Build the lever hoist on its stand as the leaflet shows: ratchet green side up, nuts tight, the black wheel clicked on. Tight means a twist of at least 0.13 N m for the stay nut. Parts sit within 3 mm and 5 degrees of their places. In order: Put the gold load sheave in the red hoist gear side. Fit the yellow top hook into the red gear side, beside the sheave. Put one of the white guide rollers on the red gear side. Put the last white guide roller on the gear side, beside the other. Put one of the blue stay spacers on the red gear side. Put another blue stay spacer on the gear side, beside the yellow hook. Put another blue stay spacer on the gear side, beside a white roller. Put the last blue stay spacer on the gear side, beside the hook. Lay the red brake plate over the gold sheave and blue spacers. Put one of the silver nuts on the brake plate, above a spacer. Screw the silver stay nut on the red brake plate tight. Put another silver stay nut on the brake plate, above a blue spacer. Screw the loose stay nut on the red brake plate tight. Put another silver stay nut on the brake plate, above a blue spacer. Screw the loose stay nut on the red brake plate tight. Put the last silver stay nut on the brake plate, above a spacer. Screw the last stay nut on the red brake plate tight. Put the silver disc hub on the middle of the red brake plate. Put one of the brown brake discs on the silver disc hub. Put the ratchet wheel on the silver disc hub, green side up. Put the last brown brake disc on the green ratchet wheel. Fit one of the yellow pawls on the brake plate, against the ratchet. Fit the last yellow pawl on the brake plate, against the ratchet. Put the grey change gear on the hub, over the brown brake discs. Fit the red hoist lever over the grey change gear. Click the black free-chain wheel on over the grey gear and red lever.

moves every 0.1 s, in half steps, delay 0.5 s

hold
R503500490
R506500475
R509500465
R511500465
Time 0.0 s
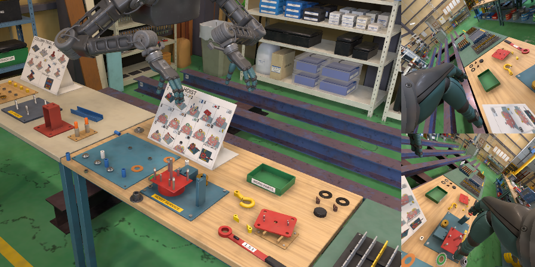C528 R471650603499600500577500436096t515488623i521606624m504606625r487607622e369616653 L540653642500600499423500564096t515512623i521394624m504394625r487393622e564622738

R509500471
R508500477
R505500485
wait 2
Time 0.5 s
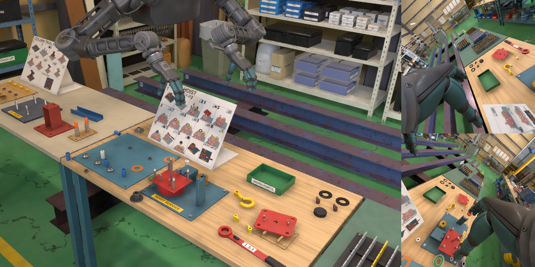C528 R472650599499600500577501436096t515488623i521606624m504606625r487607622e371616650 L540653642500600499423500564096t515512623i521394624m504394625r487393622e564622738

hold
B502500500
B507500500
B516500500
B524500500
B533500500
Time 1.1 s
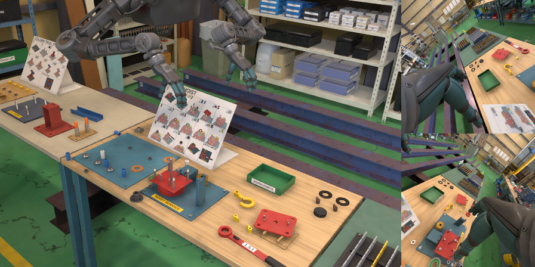C528 R474650594499600500577501436096t515488623i521606624m504606625r487607622e373616645 L540653642500600499423500564096t515512623i521394624m504394625r487393622e564622738

B540499501
B547499501
B553500501
B559500500
B564499500
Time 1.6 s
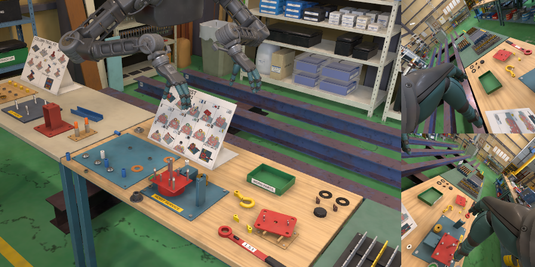C528 R479650590499600500577500436096t515488623i521606624m504606625r487607622e377616642 L546653638500600499423500564096t515512623i521394624m504394625r487393622e568622735

B568499500
B572499501
B575499501
B577499501
B577500500
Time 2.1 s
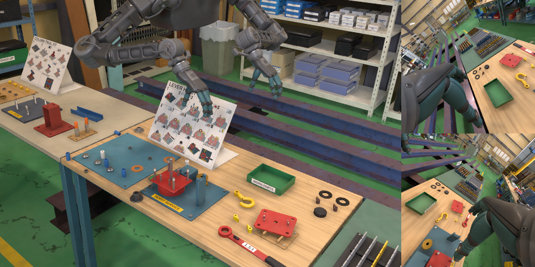C528 R499650574499600500577500436096t515488623i521606624m504606625r487607622e395616626 L566653621500600499423500563096t515512623i521394624m504394625r487393622e586622719

B577499500
B577499501
B576499501
B573499501
B569499500
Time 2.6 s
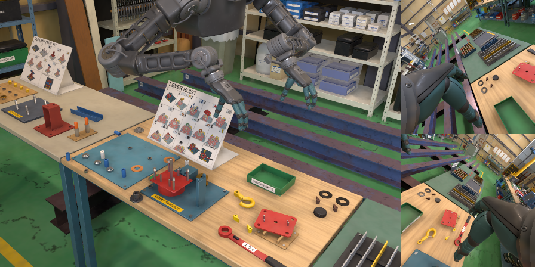C528 R527650550499600500577500436096t515488623i521606624m504606625r487607622e423616603 L594653598500600499423500563096t515512623i521394624m504394625r487393622e614622696

B564499500
B560499501
B554499501
B548500501
B541500500
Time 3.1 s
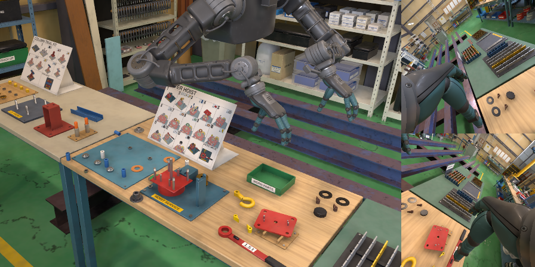C528 R557650525499600500577500436096t515488623i521606624m504606625r487607622e453616578 L623653573500600499422500563096t515512623i521394624m504394625r487393622e643622672

B533499500
B525499500
B517500500
B509500500
B503500498
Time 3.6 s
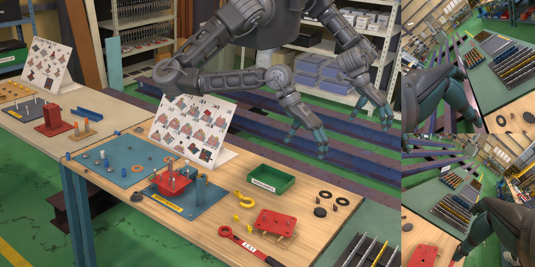C528 R578650508499600500577500437096t515488623i521606624m504606625r487607622e475616559 L645652556500600499422500563096t515512623i521394624m504394625r487393622e665622653

B500500493
B500500486
B500500478
B500500471
B500500464
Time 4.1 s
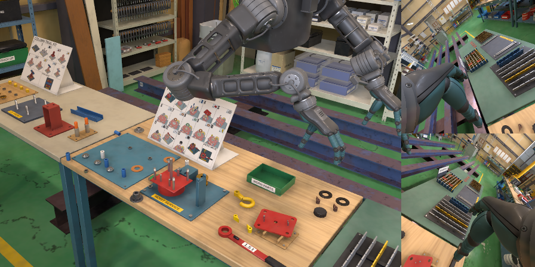C528 R586650501499600500577500437096t515488623i521606624m504606625r487607622e484616551 L652652549500600499422500563096t515512623i521394624m504394625r487393622e675622646

B501500457
B501500450
B500500443
B500500438
B500500433
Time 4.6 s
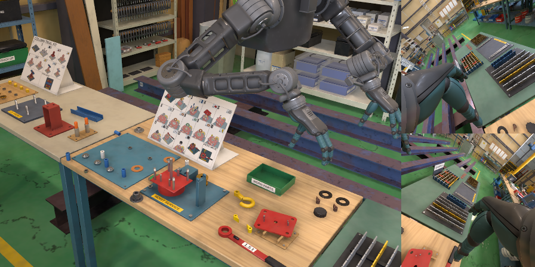C528 R576650501499600500573500431096t515488623i521606624m504606625r487607622e480616557 L646653544500600499427500568096t515512623i521394624m504394625r487393622e675622640

B500500428
B500500423
B500500419
B500500416
B500500413
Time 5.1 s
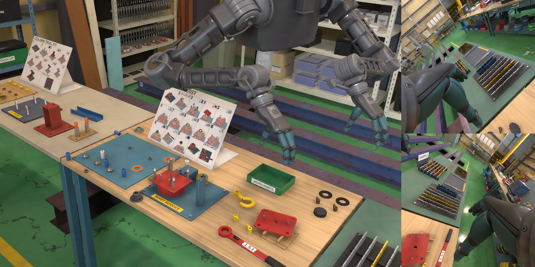C528 R551650503499600500559500419096t515488623i521606624m504606625r487607622e467616575 L628653533500600499441500581096t515512623i521394624m504394625r487393622e674622622

B500500411
B500500409
B500500409
B500500408
B500500409
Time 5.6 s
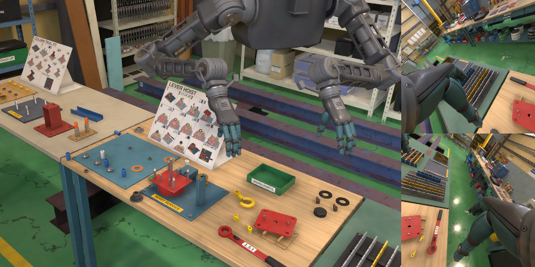C528 R516650514500600500534500406096t515488623i521606624m504606625r487607622e455616606 L598653522500600499465500594096t515512623i521394624m504394625r487393622e667622596

B500500409
B500500411
B500500413
B500500417
B500500420
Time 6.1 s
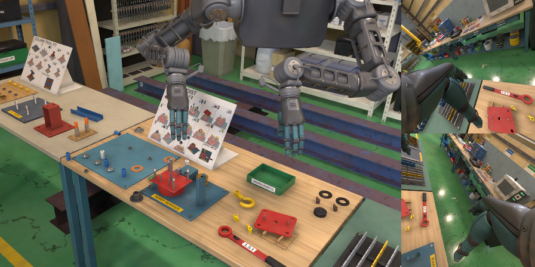C528 R481650539500600500503500400096t515488623i521606624m504606625r487607622e452616644 L561653520499600500497500600096t515512623i521394624m504394625r487393622e650622569

B500500424
B500500428
B500500433
B500500438
B500500444
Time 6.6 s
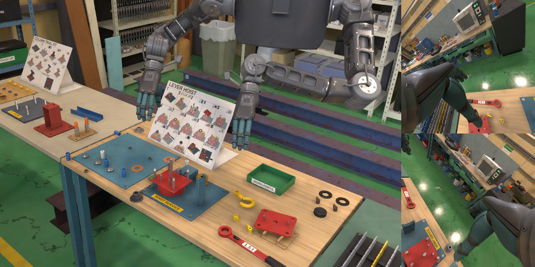C528 R456650571500600500473500404096t515488623i521606624m504606625r487607622e461616681 L527653530499600500527500596096t515512623i521394624m504394625r487393622e627622549

B500500451
B500500458
B500500464
B500500471
B500500478
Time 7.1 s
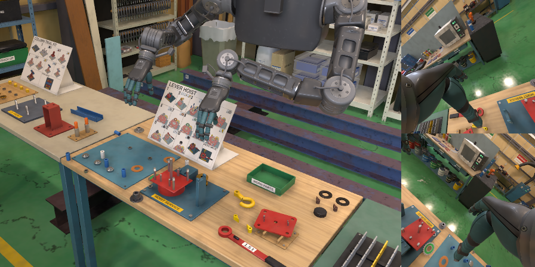C528 R445650601500600500451500413096t515488623i521606624m504606625r487607622e476616708 L504653544499600500549500587096t515512623i521394624m504394625r487393622e604622539

B500500486
hold
hold
hold
R500504500 L500504500
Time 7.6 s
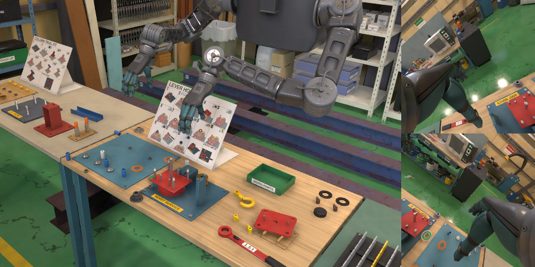C528 R442650619500600501440500420096t515488623i521606624m504606625r487607622e487616721 L492653554499600500560500580096t515512623i521394624m504394625r487393622e590622536

R500514500e500514500 L500514500e500514500
R500532500e500532500 L500532500e500532500
R500548500e502546500 L500548500e500546500
R500556500e504548500 L500556500e502550502
R500552500e504546500 L500552500e502548502
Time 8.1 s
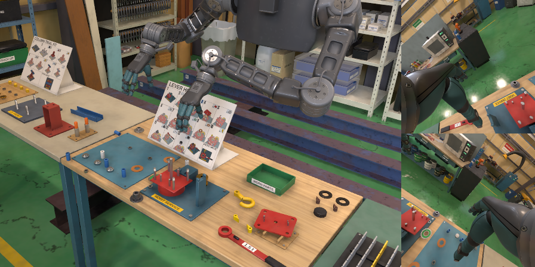C528 R441650621500600501438500421096t515488623i521606624m504606625r487607622e489616723 L491653556499600500561500579096t515512623i521394624m504394625r487393622e588622535

R502546500e502544500 L502546500e502544500
R500542500e500542500 L500540500e500542498
R500540500e498542500 L500540500e498542498
R500532500e496542500 L500534500e496542498
R500516500e496528500 L500518500e496528498
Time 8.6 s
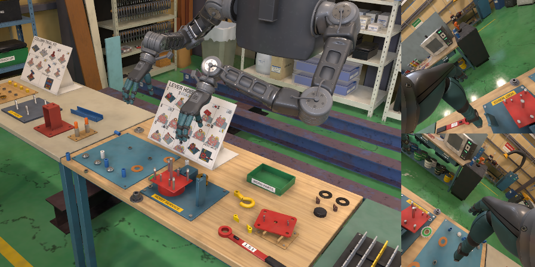C528 R441661621500600501438500421096t515488623i521606624m504606625r487607622e489624723 L491663556499600500561500579096t515512623i521394624m504394625r487393622e588630536

hold
hold
R500502500
hold
hold
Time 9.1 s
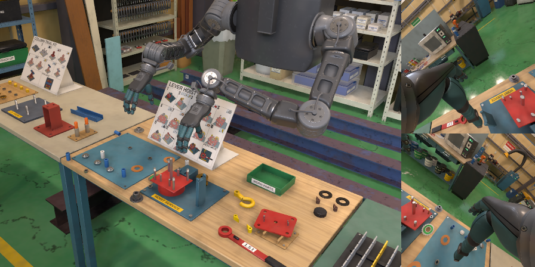C528 R441670621500600501438500421096t515488623i521606624m504606625r487607622e489635723 L491673556499600500561500579096t515512623i521394624m504394625r487393622e588641535

hold
Li501500500r500507501
Li502500500m501500500r500533498
Lm502500500r502561474
Li502500500r502553453
Lr504527451
Lr501506475
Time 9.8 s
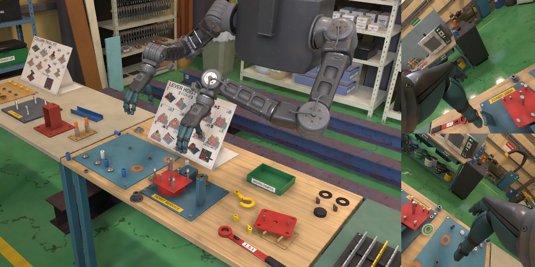C528 R441670621500600501438500421096t515488623i521606624m504606625r487607622e489636723 L491673556499600500561500579096t515512623i521394624m504394625r487393622e588642535

hold
Lr500500496
R492502497500496500500 L503506508500502500500t500490501i500514501m500511500r500500496
R475508490500488500500 L509518527500506500500t500488501i500515501m500512500
R458512486500478500500 L517536549500512500500t500486501i500512500m500512500
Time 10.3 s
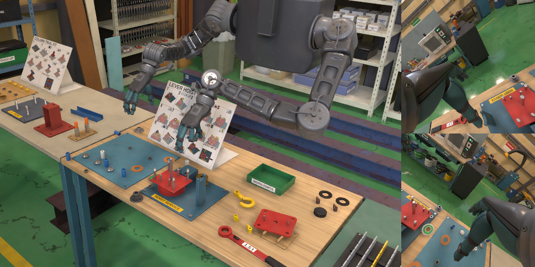C528 R441670621500600501438500421096t515488623i521606624m504606625r487607622e489636723 L491673556499600500561500579096t515512623i524395624m506394625r490459577e588642535

R448514483500470500500 L524552564500518500500t500488500i500510500m500512500
R448516483500464500500 L529564572500524500500t500495500i500505500m500511500
R450518483498462500500 L529572576500530500500t500495500i500505500m500505500e523520512
R452516484498462500500 L527578576500532500500i500501500e521518510
R454516484498462500500 L525584570500534500500t500490500i499504500m500503500r500500498e521516510
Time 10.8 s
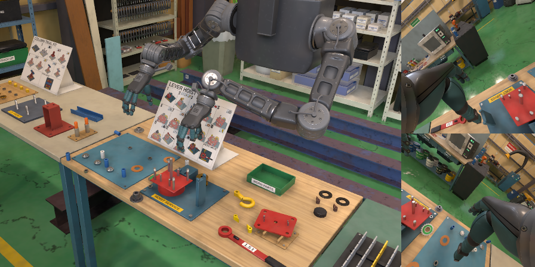C528 R439671620500600501441501419096t515488623i521606624m504606625r487607622e487636723 L492674558499600500562500578084t515504624i524407626m506403625r490460567e588643536

R454518484500460500500 L524588564502534498500t500499500i500501500m500501500r500500499e521518512
R454520486500460500500 L521590554502532498500t500492500i500505500m500506500r500500498e519516512
R454522486500464500500 L516588543500528500500t500502500i500499500m501500500r500500501e515514511
R459522488498468500500 L513580531500522502500
R465524487498472500500 L508568519502518500500
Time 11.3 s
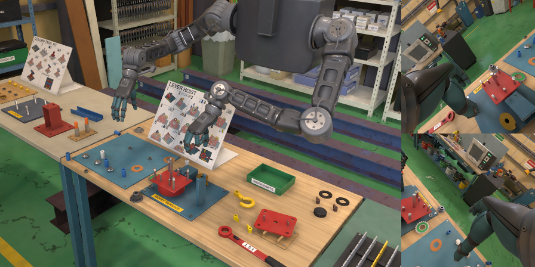C528 R427675616500600501468500405096t515488623i521606624m504606625r487607622e474629719 L498690575499600500578501563062t515492624i524416625m506415625r490460566e593648539

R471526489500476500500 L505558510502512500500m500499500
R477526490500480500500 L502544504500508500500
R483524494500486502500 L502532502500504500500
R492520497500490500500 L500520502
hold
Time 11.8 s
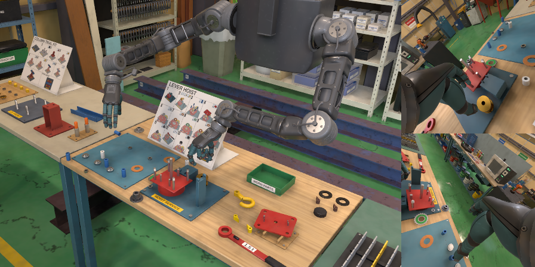C528 R416680612500600500499500400096t515488623i521606624m504606625r487607622e463625710 L502712588500600499591501541055t515488625i524418626m507418625r490460566e597652543

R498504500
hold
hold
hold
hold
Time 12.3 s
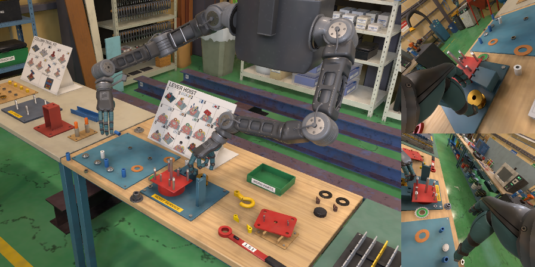C528 R411686610500600500515500401096t515488623i521606624m504606625r487607622e460629702 L503722589500600500594500535057t515489625i523417626m507417625r490460566e598654545

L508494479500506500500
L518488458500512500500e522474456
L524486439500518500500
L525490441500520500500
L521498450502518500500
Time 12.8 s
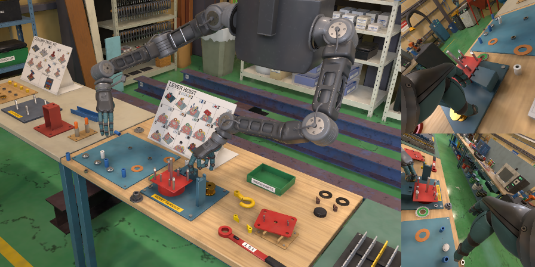C528 R410686610501600500516500401096t515488623i521606624m504606625r487607622e460630702 L503722589500600500594500535057t515489625i523417626m507417625r490460566e598654545

L518504460502514500500
L510510475500508500500
L505514489500504500500
hold
hold
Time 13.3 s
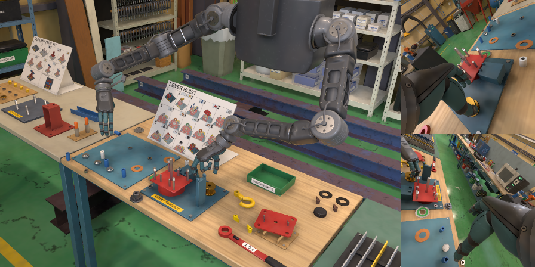C528 R410686610501600500516500401096t515488623i521606624m504606625r487607622e460630702 L507720580500600500597500525057t515489625i523417626m507417625r490460566e604648536

L500500500
hold
hold
L498514500
L498530500
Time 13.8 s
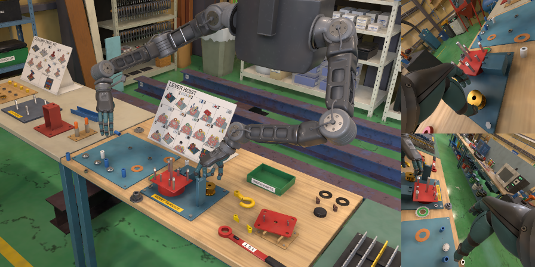C528 R410686610500600500516500401096t515488623i521606624m504606625r487607622e460630702 L510722574500600500598500518057t515489625i523417626m507417625r490460566e608646532

L498538500e493508511
L500534500
L500524498
L500518502
L500508502
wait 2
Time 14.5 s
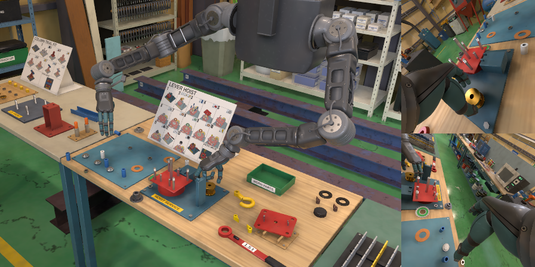C528 R410686610500600500516500401096t515488623i521606624m504606625r487607622e460630702 L509727574500600500598500518057t515489625i523417626m507417625r490460566e607647534

Lt500495500i500505500m500505500
hold
Li500505500m500505500
Lt500496500i500505500m500505500
Lt500496500i500505500m500505500
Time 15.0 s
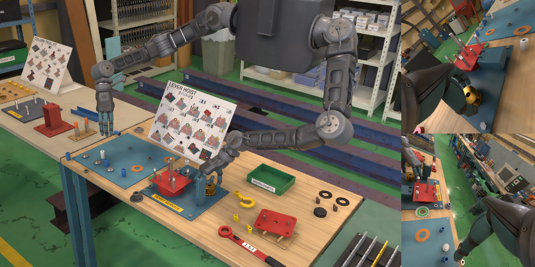C528 R410686610500600500516500401096t515488623i521606624m504606625r487607622e460630702 L509731574500600500598500518057t515489625i523417626m507417625r490460566e606648535

Lt500501500i500505500m500505500
Li500506500m500502500
Lt500498500i500501500
Lt501488498i500503499m500504498r500500499
Lt501480496i499506498m500508497r500500497
